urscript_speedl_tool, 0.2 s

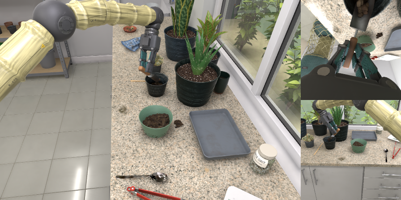R -18 548 871, -16 81 -56, 89 -13 -44, 19. Camera 1603, 0 65 76, 100 0 0

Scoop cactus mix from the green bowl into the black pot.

speedl(in_tool([0.008, 0.002, -0.014, -0.02, -0.10, -0.02]), a=5)
rq_move(255)
